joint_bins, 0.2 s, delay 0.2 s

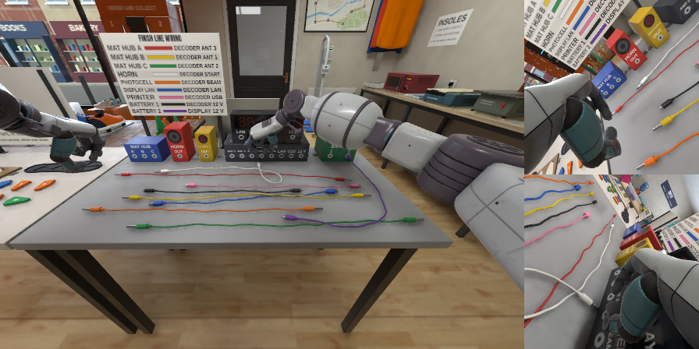R joints 124 26 -81 67 109 -56 -64, 958 9 66, 36 9 -93, -3 100 9, 7, tips 24 39 133, 26 78 135, 8 54 93. L joints 146 83 -95 117 63 -74 32, 700 497 149, 10 26 -96, -100 1 -10, 5, tips 24 -40 133, 26 -77 135, 9 -54 93. Torso joints 277. Base. Head 0 33. Camera 268 0 396, 84 0 -55, 0 -100 0

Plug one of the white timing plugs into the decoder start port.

124 138 121 152 100 157 143 15 128 128 128 128 128 128 128 128 128 128 128 128 128 128 128 128 12 128 128 128 128 128 128 128 128 128 128 128 128 128 128 128
